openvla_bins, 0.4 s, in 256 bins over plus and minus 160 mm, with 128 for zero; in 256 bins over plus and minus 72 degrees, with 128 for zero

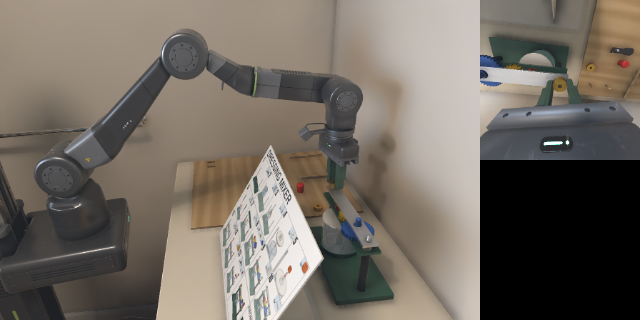R 244 55 899, 5 89 45, -28 -42 86, 26. Base. Camera 632, -5 -89 -44

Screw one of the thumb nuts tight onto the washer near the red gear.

128 127 127 124 72 99 96 128 128 128
